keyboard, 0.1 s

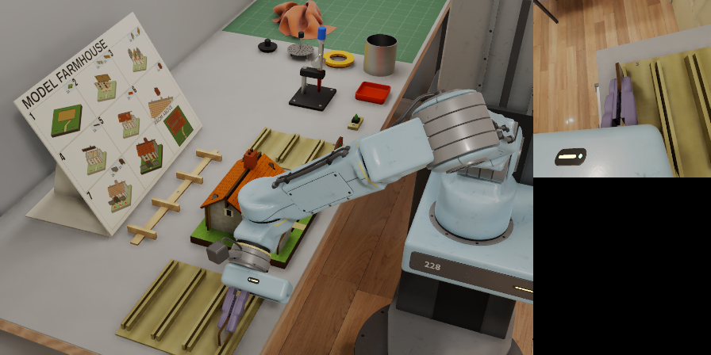R -61 789 719, -32 57 -76, -92 0 39, 3. Base. Camera 838, 0 58 81, 100 0 0

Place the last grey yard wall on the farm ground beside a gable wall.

> d6 r9 w13 x3
